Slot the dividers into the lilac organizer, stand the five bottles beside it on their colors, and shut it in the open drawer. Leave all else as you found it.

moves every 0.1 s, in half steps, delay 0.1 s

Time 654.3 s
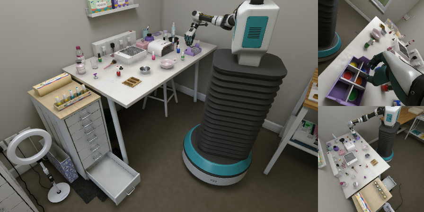C537 R571653681498600495435495424023t515528625i524566625m506566626r490540566l479539560e633597642

R436460452500512500500
R414480436500514500500
R406492432500516500500
R402496430500516502500
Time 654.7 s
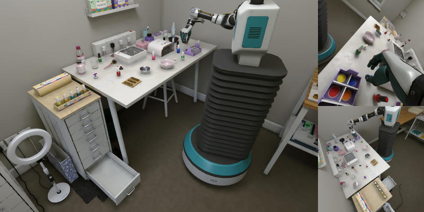C537 R557646672498600495430495429023t515528625i524566625m506566626r490540566l479539560e634595643

R402496432500516502500
R402496432500516502500
R402496430502518500500
R402496430502518500500
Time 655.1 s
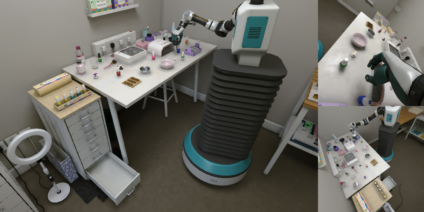C537 R540646660497600495423495437023t515528625i524566625m506566626r490540566l479539560e623607636

R402494430502516502500
R404496430500516502500
R404496430502516500500
R404496430502516500500
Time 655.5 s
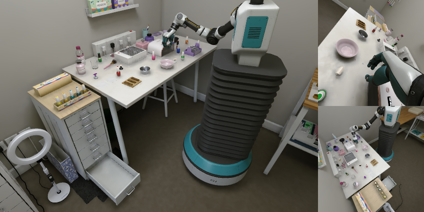C537 R517646644497600496415495448023t515528625i524566625m506566626r490540566l479539560e606618624

R402494430502516502500
R404496432502516502500
R404496432502516500500
R404496430502518500500
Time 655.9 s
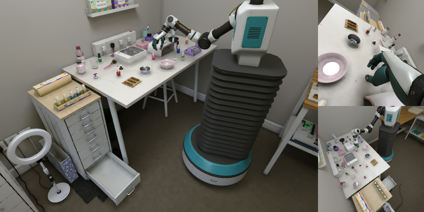C537 R497646631496600497410495457023t515528625i524566625m506566626r490540566l479539560e587621608

R404494430502518502500
R404496432502516502500
R406496434502516502500
R416496440502514500500
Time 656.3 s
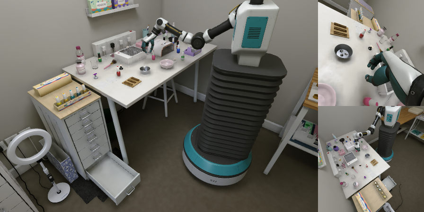C537 R477645617496600498405495468023t515528625i524566625m506566626r490540566l479539560e571615593

R432496450502512500500
R460496472
R488496490
R502496498
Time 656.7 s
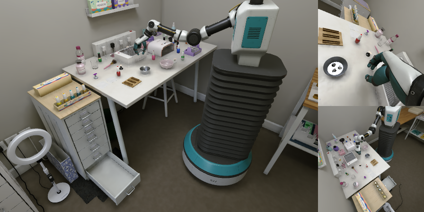C537 R464645609496600499403496475023t515528625i524566625m506566626r490540566l479539560e561606585

hold
hold
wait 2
R500498500
hold
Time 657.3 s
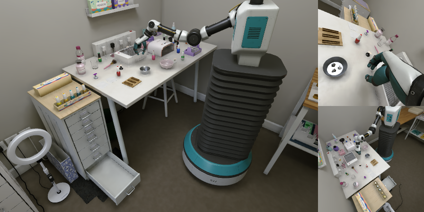C537 R465645609496600499403496475023t515528625i524566625m506566626r490540566l479539560e561606585

hold
hold
hold
B506502507
B515505518
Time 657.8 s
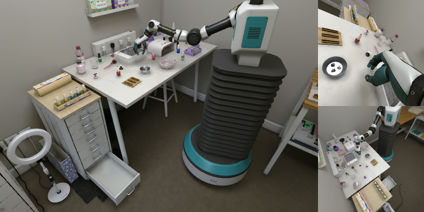C537 R464645609496600499403496475023t515528625i524566625m506566626r490540566l479539560e561606585

B525509530
B533512539
B537514543
B536514543
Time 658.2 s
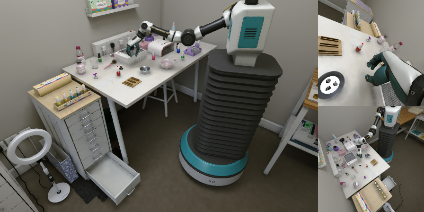C537 R449645595496600498406495467023t515528625i524566625m506566626r490540566l479539560e546605579

B531512538
B523509529
B513505517
hold
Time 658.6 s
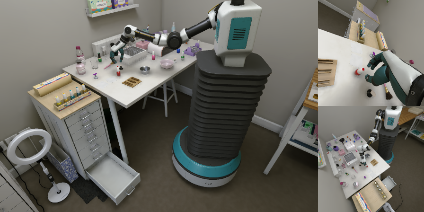C537 R425646573496600498410496457023t515528625i524566625m506566626r490540566l479539560e526606568

hold
hold
hold
hold
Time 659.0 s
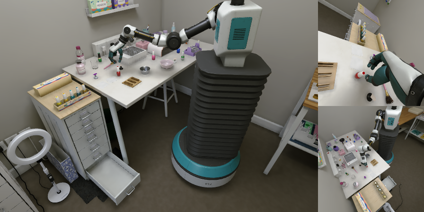C537 R426645572496600498410495456023t515528625i524566625m506566626r490540566l479539560e525606567

hold
hold
hold
hold
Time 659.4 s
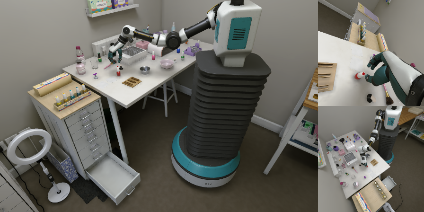C537 R425645571496600498410496456023t515528625i524566625m506566626r490540566l479539560e524606567

hold
hold
R506520496
R508544494500500502500
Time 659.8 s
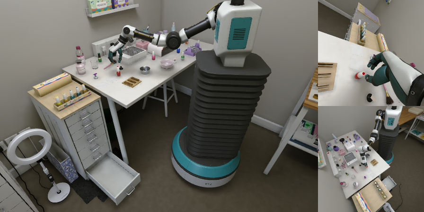C537 R425645571496600498410496456023t515528625i524566625m506566626r490540566l479539560e524606567

R508556494
R504544498
R504526498
hold
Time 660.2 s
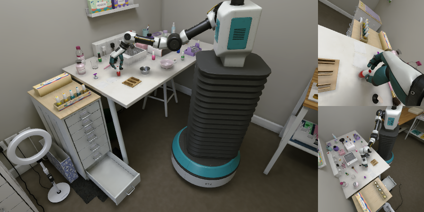C537 R426656571496600498410495456023t515528625i524566625m506566626r490540566l479539560e526608567

R502496498
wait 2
Rt500506500i500496501m500494500
hold
Ri500495500m500494499
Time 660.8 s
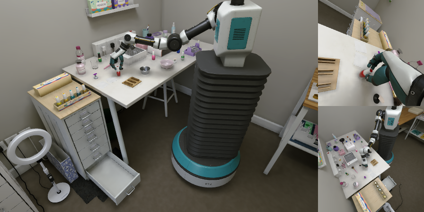C537 R426657571495600498410495456019t515530625i524565626m506563626r490540566l479539560e526609567

Rt500505500i500493500m500494500
Rt500500499i500493500m500494500
Ri500496500m500500499
Rt501509497i499498498m500497497r500500499l500500499
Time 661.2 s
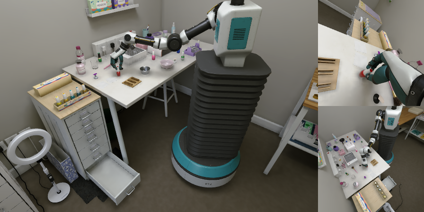C537 R426657571495600498410495456012t515531625i524558626m507558626r490540566l479539560e526609567

Rt502518495i499497498m499496497r500500497l500500497
Rt502519495i498495498m499494498l501500497
Rt501516495i498493497m499493497r500500497
R502476498i498491497r500500497l501501497
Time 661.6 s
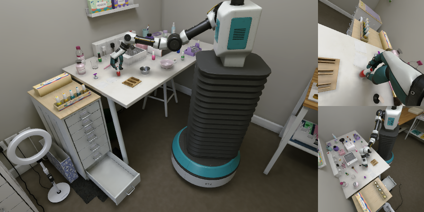C537 R426657571495600498410495456010t515535624i524560626m506559625r490540563l479539557e526609567

R502440498m500492496
R500404498r500500497
R502384498t502516495i498490497r500500497l500500498
R522394510500496500500m500492497l500500498
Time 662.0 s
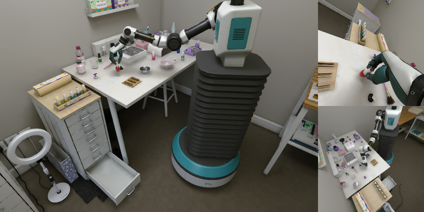C537 R425644571495600498410495456009t515535624i524560626m506558625r491540560l480540555e526608567

R550416530500490500500r499501497l500500498
R578452552500484498500l500501498
R592478562500482498500
R600494566500480498500
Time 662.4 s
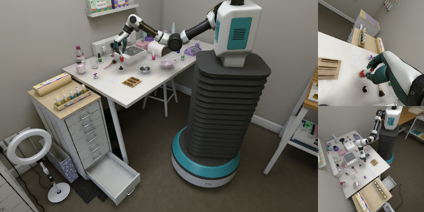C537 R436630578495600498414495449009t515534624i523559626m506558625r490541557l479540552e528610572

R602500566500480498500r500502499l500501499
R604500568500480500500
R604500568498480500500
R604500568498480498500
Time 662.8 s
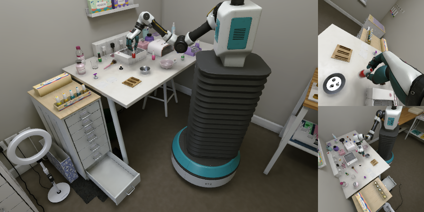C537 R456630592495600498421495438009t515534624i523559626m507558625r490543556l478541551e541620589

R602500568500480498500
R600500568500480498500
R602500568498480498500
R600500564498480498500
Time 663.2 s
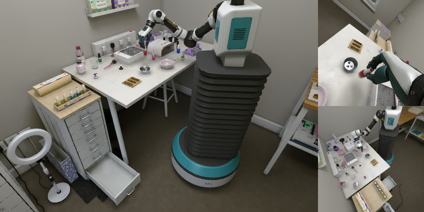C537 R476630606496600497431495428009t515534624i523559626m507558625r490543556l478542551e561619613

R594500560498482500500
R586498556498484500500
R574496548498486500500
R564496540500488500500
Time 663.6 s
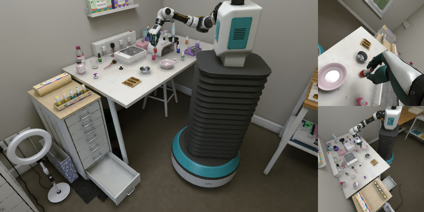C537 R495631618497600496440495420009t515534624i523559626m507558625r490543556l478542551e585600636

R540496526
hold
hold
hold
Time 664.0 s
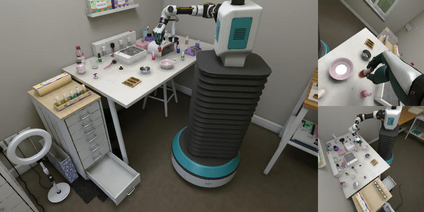C537 R501631622497600496443495418009t515534624i523559626m507558625r490543556l478542551e594577644

hold
hold
B500499497
R502496498 B500497489
B500494476
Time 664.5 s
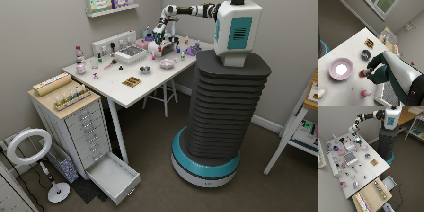C537 R501631623497600496443495418009t515534624i523559626m507558625r490543556l478542551e594578644

B500491462
B500488450
B499486440
B499484433
